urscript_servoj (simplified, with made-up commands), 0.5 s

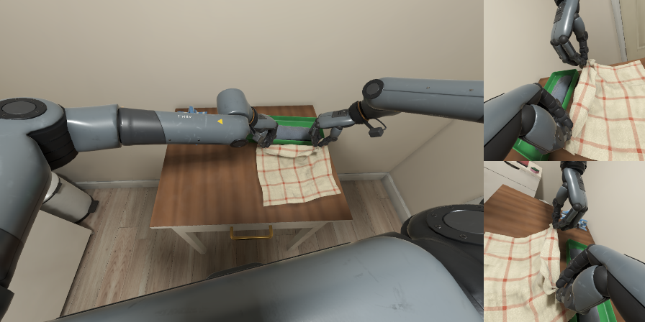R joints 41 102 -64 113 129 -37 -50, 466 -363 922, -7 5 -100, 63 78 0, 0, tips 17 42 122, 24 56 124, 6 56 124, -13 52 121. L joints 81 26 -92 95 65 -36 36, 502 -181 921, -8 -3 -100, -46 89 1, 0, tips 17 -44 121, 24 -53 123, 6 -56 123, -13 -52 121. Torso joints 695. Base. Head -13 56. Camera 119 -16 1437, 54 -12 -83, -22 -98 0
right: servoj([0.7216, 1.7755, -1.1183, 1.9672, 2.2494, -0.6464, -0.8753])
right: rq_move(255)
right: set_thumb([0.017, 0.042, 0.122])
right: set_index([0.024, 0.056, 0.124])
right: set_middle([0.006, 0.056, 0.124])
right: set_ring([-0.013, 0.052, 0.121])
left: servoj([1.4165, 0.4512, -1.6017, 1.6594, 1.1362, -0.6364, 0.6268])
left: rq_move(255)
left: set_thumb([0.017, -0.044, 0.121])
left: set_index([0.024, -0.053, 0.123])
left: set_middle([0.006, -0.056, 0.123])
left: set_ring([-0.013, -0.052, 0.121])
set_torso([0.695])
set_base([0.000, 0.000, 0.0000])
set_head([-0.2233, 0.9854])

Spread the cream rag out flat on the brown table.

right: servoj([0.7134, 1.7872, -1.1181, 1.9786, 2.2612, -0.6429, -0.8944])
right: set_thumb([0.019, 0.052, 0.118])
right: set_index([0.023, 0.049, 0.122])
right: set_middle([0.006, 0.053, 0.123])
left: servoj([1.4059, 0.4579, -1.6028, 1.6815, 1.0973, -0.6443, 0.6657])
left: rq_move(254)
left: set_thumb([0.018, -0.050, 0.118])
left: set_index([0.023, -0.049, 0.122])
left: set_middle([0.006, -0.054, 0.123])
left: set_ring([-0.013, -0.053, 0.121])
